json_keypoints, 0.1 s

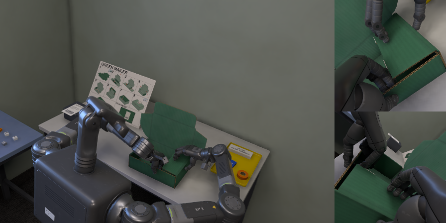R 555 -70 82, -3 40 -92, -6 92 40, 53, tips 15 13 124, 20 82 125, 4 80 124, -13 81 122, -27 83 109. L 455 1 55, 1 0 -100, -100 -8 -1, 0, tips 15 -39 123, 24 -51 124, 5 -50 124, -10 -43 55, -22 -42 51. Base. Camera -412 -587 1016, 72 47 -52, 60 -80 10
{"right": {"points": [558.5, -117.5, 191.8, 557.1, -103.2, 67.3, 553.0, -36.7, 96.2], "thumb": [15.0, 13.2, 124.2], "index": [20.4, 81.9, 125.4], "middle": [3.9, 79.8, 124.4], "ring": [-12.9, 81.1, 121.9], "little": [-27.5, 83.1, 109.2]}, "left": {"points": [454.0, 0.6, 175.3, 444.7, -0.3, 55.2, 464.6, 1.4, 55.3], "thumb": [14.9, -38.7, 122.8], "index": [24.3, -51.1, 123.9], "middle": [5.0, -50.3, 123.7], "ring": [-10.0, -43.3, 55.5], "little": [-21.8, -41.7, 50.8]}, "base": [0.0, 0.0, 0.000]}

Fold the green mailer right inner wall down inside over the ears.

{"right": {"points": [556.7, -93.7, 186.6, 556.9, -102.6, 61.6, 552.5, -32.1, 77.5], "thumb": [14.9, 13.5, 124.2], "index": [20.5, 80.7, 125.7], "middle": [3.9, 81.0, 124.9], "ring": [-12.9, 81.3, 122.0], "little": [-27.3, 83.4, 108.7]}, "left": {"points": [454.7, 0.4, 168.6, 444.1, 0.1, 48.7, 464.0, 1.7, 48.6], "thumb": [15.9, -63.8, 110.9], "index": [20.1, -38.2, 117.4], "middle": [5.2, -39.1, 116.9], "ring": [-10.1, -43.6, 55.3], "little": [-21.4, -41.7, 50.7]}, "base": [-0.1, 0.0, 0.000]}
